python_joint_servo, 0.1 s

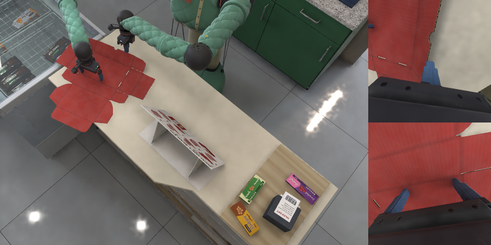R joints 76 54 -77 107 -98 94 46, 753 -287 15, 1 0 -100, 11 -99 0, 110. L joints 105 6 -104 117 -93 78 26, 537 -201 55, 20 3 -98, -98 -10 -20, 0. Torso joints 606. Base. Camera 1377 580 1499, -39 -18 -90, -51 86 5
right.servo_j([1.325, 0.936, -1.342, 1.876, -1.713, 1.636, 0.803])
right.gripper.move(0.110)
left.servo_j([1.830, 0.107, -1.810, 2.034, -1.618, 1.359, 0.451])
left.gripper.move(0.000)
torso.move(0.606)
base.move(0.000, 0.000, 0.000)

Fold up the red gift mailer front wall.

right.servo_j([1.317, 0.936, -1.347, 1.874, -1.715, 1.628, 0.795])
left.servo_j([1.848, 0.122, -1.809, 2.005, -1.637, 1.367, 0.412])
